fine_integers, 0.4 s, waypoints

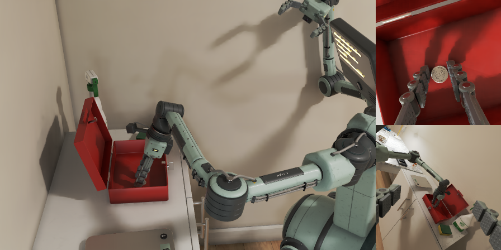R 411 -105 400, -3 99 -12, 90 8 42, 116. L 588 442 27, 29 26 -92, 66 -75 0, 32. Camera -173 1126 816, 55 -66 -51, -77 -64 0
41099,-10477,39973,-10053,-16444,-14275,11600,58815,44244,2678,-27603,-10400,-5598,3210

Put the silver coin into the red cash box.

41106,-10493,39980,-10061,-16438,-14280,11598,58815,44243,3078,-27533,-10466,-5597,4232
